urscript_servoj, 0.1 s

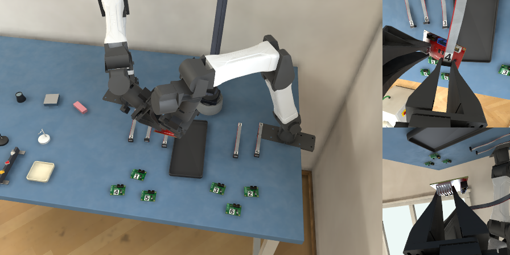R joints 26 -27 134 31 46 -36, 257 -92 142, 13 83 -54, -99 16 1, 20. L joints 48 21 65 81 75 42, 253 -28 192, -6 -32 -94, 12 94 -33, 16. Camera 929 220 1028, -61 -19 -77, -30 95 0
servoj([0.4617, -0.4760, 2.3426, 0.5366, 0.8106, -0.6307]) # right
rq_move(188) # right
servoj([0.8455, 0.3743, 1.1413, 1.4182, 1.3076, 0.7387]) # left
rq_move(200) # left

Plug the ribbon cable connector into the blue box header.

rq_move(223) # right
servoj([0.8400, 0.3647, 1.1970, 1.3719, 1.2792, 0.7179]) # left
rq_move(234) # left
